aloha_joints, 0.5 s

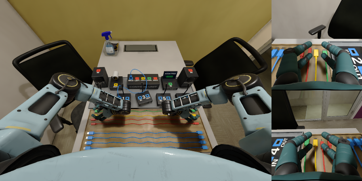R joints 76 33 -137 100 -124 106 88, 334 -385 73, -1 -90 -43, -100 1 0, 24, tips 19 -20 131, 19 20 131, -19 20 131, -19 -20 131. L joints 72 12 -132 89 70 -111 -87, 339 260 73, 0 91 -42, 100 0 0, 23, tips 19 20 131, 19 -20 131, -19 -20 131, -19 20 131. Torso joints 748. Base. Head 0 57. Camera 123 -1 684, 54 0 -84, 0 -100 0
[1.256, 0.211, -2.308, 1.551, 1.215, -1.944, -1.526, 0.21, 0.019, 0.020, 0.131, 0.019, -0.020, 0.131, -0.019, -0.020, 0.131, -0.019, 0.020, 0.131, 1.321, 0.582, -2.393, 1.740, -2.169, 1.844, 1.538, 0.21, 0.019, -0.020, 0.131, 0.019, 0.020, 0.131, -0.019, 0.020, 0.131, -0.019, -0.020, 0.131, 0.748, 0.000, 0.000, 0.000, -0.002, 1.000]

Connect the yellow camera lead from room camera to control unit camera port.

[1.233, 0.199, -2.315, 1.517, 1.205, -1.929, -1.532, 0.13, 0.019, 0.016, 0.131, 0.019, -0.016, 0.131, -0.019, -0.015, 0.131, -0.019, 0.014, 0.130, 1.283, 0.546, -2.393, 1.684, -2.178, 1.826, 1.532, 0.11, 0.019, -0.014, 0.131, 0.019, 0.015, 0.131, -0.019, 0.015, 0.131, -0.019, -0.015, 0.131, 0.748, 0.000, 0.000, 0.000, -0.001, 1.000]
